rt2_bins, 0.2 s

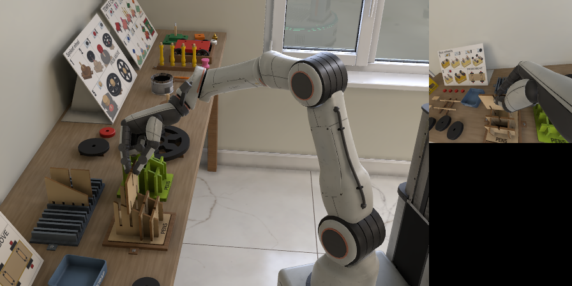R 500 -365 193, 35 63 -69, 88 -47 1, 0, tips 21 56 176, 23 77 178, 9 64 89, -14 60 80, -31 59 72. Base. Camera 635 891 1023, -23 -82 -52, -96 26 1

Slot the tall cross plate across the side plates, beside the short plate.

0 128 128 124 128 128 128 254 128 128 128 128 128 128 128 128 128 128 128 128 128 128 128 128 128 128
